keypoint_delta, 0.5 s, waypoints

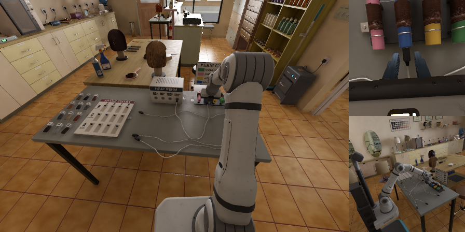R 224 550 710, 5 93 37, 99 -1 -10, 29. Base. Camera 609, 0 69 72, 100 0 0

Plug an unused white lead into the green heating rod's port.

R506470468515501501512500487 B500500500
